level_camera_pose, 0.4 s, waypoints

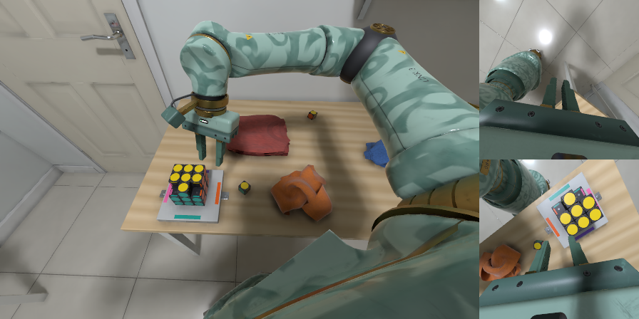R -70 306 244, -10 97 -22, -92 -1 39, 36. L -387 267 -27, 0 100 -1, -43 1 90, 12. Base. Head -30 52. Camera 450, 0 79 61, 100 0 0
R482576311490597478408499539036 L403567243500600499457501590012 B500500500 E500500

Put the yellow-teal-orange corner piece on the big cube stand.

R502580329482597484432500574036
